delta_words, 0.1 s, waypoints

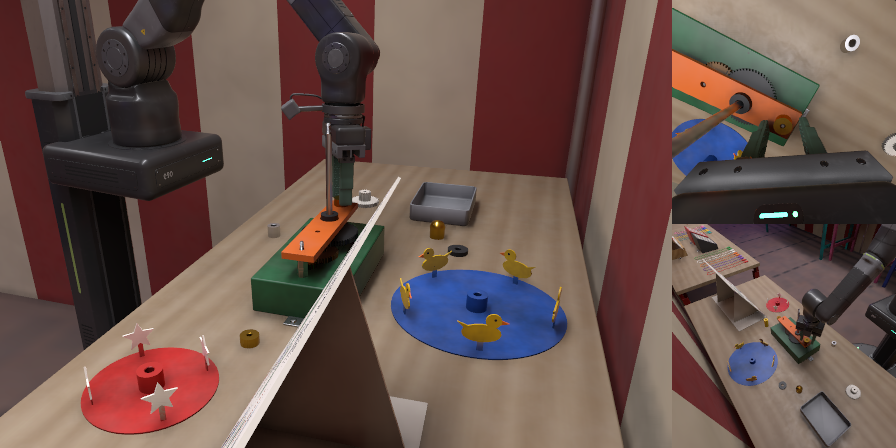R 8 311 902, -2 100 -7, -23 6 97, 42. Base. Camera 426, 0 38 93, 100 1 0

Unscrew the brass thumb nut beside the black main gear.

R down 3 tipaway 0 B500501500
